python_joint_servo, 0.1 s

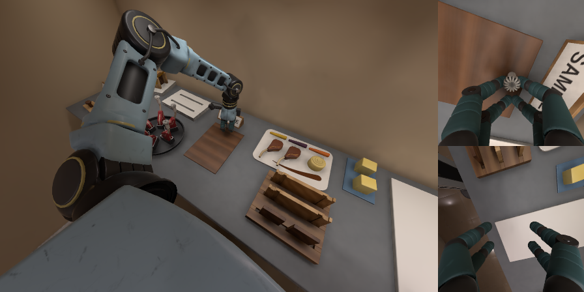R joints 119 75 -100 120 106 -102 55, 385 -295 218, 0 0 -100, 99 -14 0, 59, tips 19 -38 131, 19 38 131, -19 37 131, -19 -37 131. L joints -58 139 24 85 -55 53 44, 518 350 27, 0 0 -100, 90 43 0, 11, tips 19 15 130, 19 -12 131, -19 -5 131, -19 8 131. Torso joints 716. Base. Head 41 52. Camera 110 50 529, 46 41 -79, 66 -75 0
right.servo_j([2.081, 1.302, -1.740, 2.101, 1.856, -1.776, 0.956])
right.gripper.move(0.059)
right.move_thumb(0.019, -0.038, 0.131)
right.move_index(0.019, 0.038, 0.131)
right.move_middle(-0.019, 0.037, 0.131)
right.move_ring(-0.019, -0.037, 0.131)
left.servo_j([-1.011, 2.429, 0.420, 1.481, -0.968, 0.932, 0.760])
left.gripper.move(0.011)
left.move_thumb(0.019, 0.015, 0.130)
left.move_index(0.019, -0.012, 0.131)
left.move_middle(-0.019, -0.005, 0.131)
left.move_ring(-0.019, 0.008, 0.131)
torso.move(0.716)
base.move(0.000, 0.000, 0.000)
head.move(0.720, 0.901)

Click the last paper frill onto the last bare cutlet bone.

right.servo_j([2.083, 1.303, -1.738, 2.101, 1.858, -1.778, 0.957])
right.gripper.move(0.060)
right.move_middle(-0.019, 0.038, 0.131)
right.move_ring(-0.019, -0.038, 0.131)
left.servo_j([-0.912, 2.428, 0.395, 1.509, -0.936, 0.989, 0.749])
left.gripper.move(0.000)
left.move_thumb(0.019, 0.009, 0.129)
left.move_index(0.019, -0.003, 0.127)
left.move_middle(-0.019, 0.006, 0.126)
left.move_ring(-0.019, -0.002, 0.127)
head.move(0.719, 0.901)
